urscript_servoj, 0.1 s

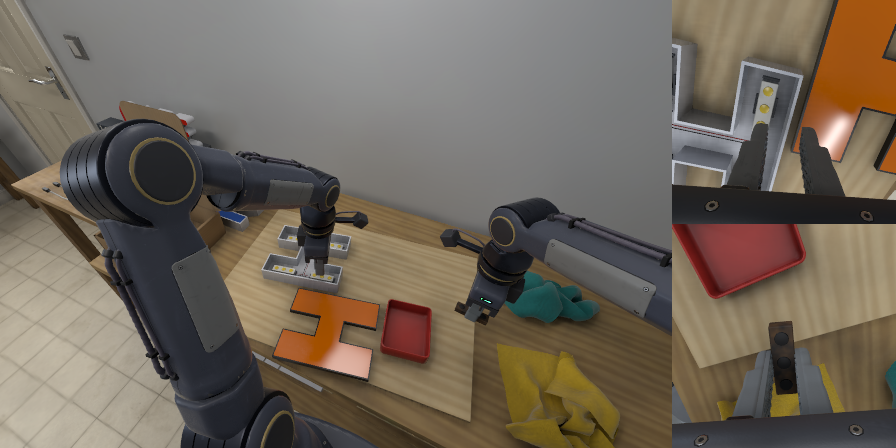R joints -14 37 25 90 -32 71 -38, 443 -14 147, 0 0 -100, 100 0 0, 17. L joints 15 15 5 108 -26 56 -58, 407 316 101, 1 0 -100, -89 -46 -1, 25. Torso joints 508. Base. Camera 43 45 666, 61 39 -69, 53 -85 0
servoj([-0.2522, 0.6459, 0.4349, 1.5789, -0.5659, 1.2465, -0.6713]) # right
rq_move(216) # right
servoj([0.2542, 0.2614, 0.0852, 1.8812, -0.4484, 0.9775, -1.0179]) # left
rq_move(197) # left
set_torso([0.508])
set_base([0.000, 0.000, 0.0000])

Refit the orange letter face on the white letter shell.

rq_move(255) # right
servoj([0.2193, 0.2240, 0.0668, 1.9287, -0.4426, 0.9736, -0.8340]) # left
set_base([0.000, 0.000, -0.0003])
